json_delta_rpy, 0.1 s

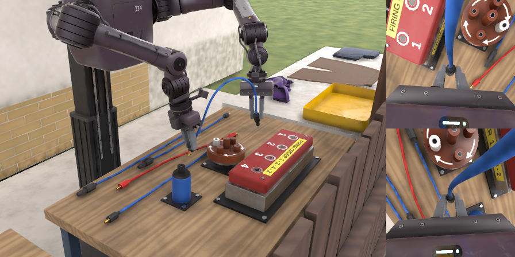R 465 -97 966, 18 15 -97, 95 -29 13, 17. L 557 172 1000, 15 -15 -98, -94 -32 -10, 20. Base. Camera 1112 -1008 1534, -52 74 -42, 82 58 1

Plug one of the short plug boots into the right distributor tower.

{"right": {"position": {"x": 6.6, "y": 9.5, "z": 5.2}, "rotation": {"roll": 4.0, "pitch": -0.6, "yaw": -1.4}, "grip": 0.00}, "left": {"position": {"x": 17.7, "y": -12.3, "z": 5.2}, "rotation": {"roll": -3.6, "pitch": -0.8, "yaw": 1.1}, "grip": 0.00}}
